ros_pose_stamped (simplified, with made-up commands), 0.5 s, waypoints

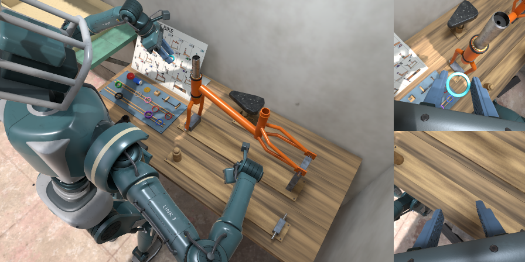R 317 -426 199, 26 26 -93, 71 -70 0, 54. L 484 6 406, 30 -45 -84, -81 -58 3, 38. Base. Camera -114 -582 1106, 45 35 -82, 61 -79 0
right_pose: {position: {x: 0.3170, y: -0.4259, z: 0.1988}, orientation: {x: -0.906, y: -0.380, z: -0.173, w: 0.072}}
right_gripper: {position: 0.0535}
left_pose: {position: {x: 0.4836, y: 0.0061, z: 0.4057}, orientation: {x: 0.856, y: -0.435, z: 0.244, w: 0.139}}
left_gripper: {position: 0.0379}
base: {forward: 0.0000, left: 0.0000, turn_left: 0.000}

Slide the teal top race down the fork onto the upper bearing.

left_pose: {position: {x: 0.5034, y: -0.0775, z: 0.4641}, orientation: {x: 0.808, y: -0.504, z: 0.258, w: 0.163}}
left_gripper: {position: 0.0320}
base: {forward: -0.0001, left: 0.0001, turn_left: 0.000}
